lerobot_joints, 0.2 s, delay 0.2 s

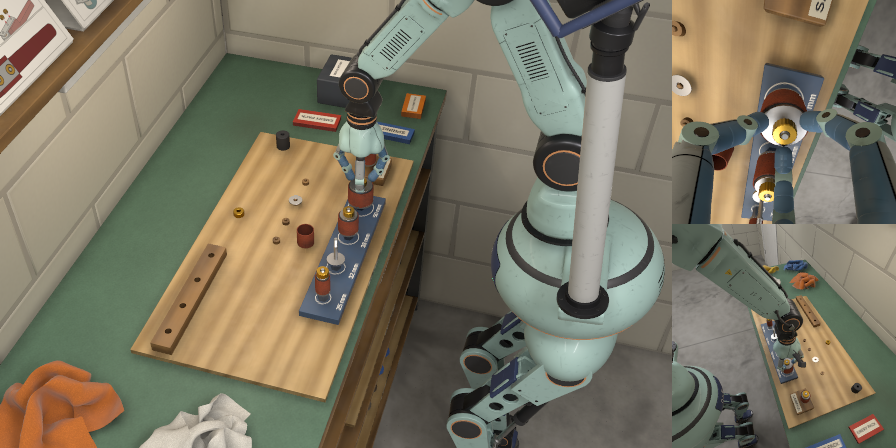R joints 3 15 124 1 35 -165, 375 -18 110, -1 0 -100, -95 31 1, 34, tips 0 -25 146, 22 12 146, -22 12 146. Torso joints 287. Base. Camera 49 1290 1268, 20 -69 -69, -96 -28 0
{"j1.pos": 2.8, "j2.pos": 14.9, "j3.pos": 123.9, "j4.pos": 0.7, "j5.pos": 34.7, "j6.pos": -165.3, "grip.pos": 24, "thumb_x.pos": 0.0, "thumb_y.pos": -24.7, "thumb_z.pos": 146.0, "index_x.pos": 22.1, "index_y.pos": 12.4, "index_z.pos": 146.4, "middle_x.pos": -22.1, "middle_y.pos": 12.3, "middle_z.pos": 146.1, "t1.pos": 287.5, "forward.pos": 0.0, "left.pos": 0.0, "turn_left.pos": 0.0}

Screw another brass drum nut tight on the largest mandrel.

{"j1.pos": 2.8, "j2.pos": 14.9, "j3.pos": 124.0, "j4.pos": 0.7, "j5.pos": 34.5, "j6.pos": -167.5, "grip.pos": 17, "thumb_x.pos": 0.0, "thumb_y.pos": -15.7, "thumb_z.pos": 146.0, "index_x.pos": 18.1, "index_y.pos": 10.4, "index_z.pos": 146.4, "middle_x.pos": -14.1, "middle_y.pos": 8.3, "middle_z.pos": 146.1, "t1.pos": 287.5, "forward.pos": 0.1, "left.pos": 0.2, "turn_left.pos": 0.0}
